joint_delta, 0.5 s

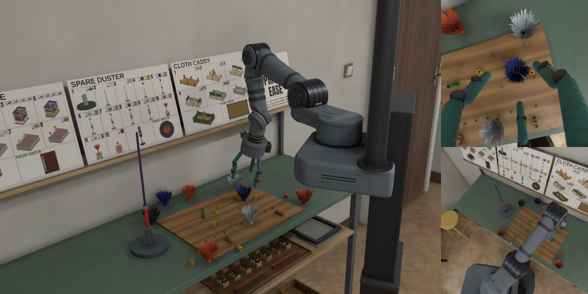R joints 38 -5 62 130 7 -35 156, 477 -285 132, 27 -16 -95, 0 -99 16, 98. Torso joints 987. Base. Camera -136 1270 888, 40 -85 -35, -91 -41 -4

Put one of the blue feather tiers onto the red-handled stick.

R501503516500511467502500 B500500500
